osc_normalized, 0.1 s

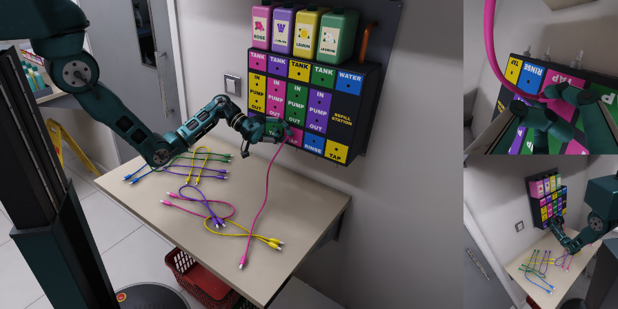R 656 68 1149, 94 -18 -30, 24 95 19, 23, tips 0 30 106, 13 7 150, -13 7 149. Base. Camera 339 -815 1713, 12 82 -56, 99 -16 -2

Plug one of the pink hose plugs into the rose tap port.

[0.024, 0.026, -0.004, 0.000, 0.000, 0.005, 0.89, 0.000, 0.000, 0.000, 0.000, 0.000, 0.000, 0.000, 0.000, 0.000, 0.000, 0.000, 0.000]
